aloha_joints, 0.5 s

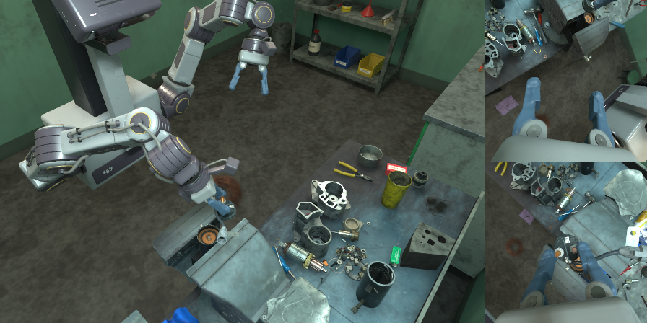R joints 136 3 60 52 61 -54 101, 504 -35 347, 29 39 -87, 81 -59 0, 31. L joints 170 25 32 70 77 -85 82, 365 231 452, 21 -51 -84, -73 -65 21, 72. Torso joints 400. Base. Camera 849 -364 919, -47 55 -69, 77 64 -1
[2.960, 0.441, 0.564, 1.213, 1.336, -1.479, 1.428, 1.00, 2.376, 0.052, 1.044, 0.900, 1.058, -0.940, 1.764, 0.43, 0.400, 0.000, 0.000, 0.000]

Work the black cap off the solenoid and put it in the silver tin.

[2.962, 0.437, 0.552, 1.211, 1.330, -1.487, 1.425, 1.00, 2.375, 0.048, 1.045, 0.897, 1.057, -0.940, 1.767, 0.00, 0.400, 0.003, 0.111, 0.079]
